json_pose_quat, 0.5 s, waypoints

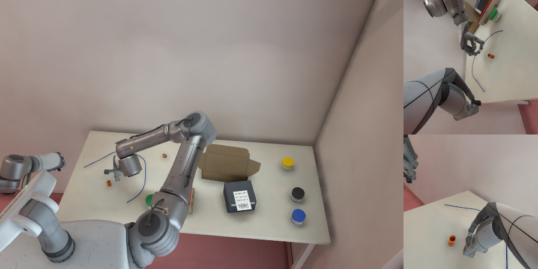R 580 -54 838, 0 31 -95, 99 10 3, 1, tips 18 38 122, 19 63 124, 7 47 78, -11 43 70. L 606 181 904, 49 11 -86, -30 95 -5, 4, tips 16 -35 135, 17 -64 136, 7 -47 74, -11 -45 66. Base. Camera -338 -274 2061, 67 -12 -74, -16 -99 2
{"right": {"position": [0.580, -0.054, 0.838], "rotation": [0.104, -0.660, -0.735, -0.115], "gripper": 0.001, "thumb": [0.018, 0.038, 0.122], "index": [0.019, 0.063, 0.124], "middle": [0.007, 0.047, 0.078], "ring": [-0.011, 0.043, 0.070]}, "left": {"position": [0.606, 0.181, 0.904], "rotation": [0.260, -0.154, 0.953, 0.014], "gripper": 0.004, "thumb": [0.016, -0.035, 0.135], "index": [0.017, -0.064, 0.136], "middle": [0.007, -0.047, 0.074], "ring": [-0.011, -0.045, 0.066]}, "base": [0.000, 0.000, 0.000]}

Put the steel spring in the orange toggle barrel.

{"right": {"position": [0.571, -0.033, 0.821], "rotation": [0.110, -0.642, -0.750, -0.111], "gripper": 0.000, "thumb": [0.018, 0.039, 0.122], "index": [0.019, 0.062, 0.124]}, "left": {"position": [0.607, 0.181, 0.904], "gripper": 0.000, "thumb": [0.018, -0.040, 0.133], "index": [0.018, -0.059, 0.135], "ring": [-0.011, -0.045, 0.065]}}
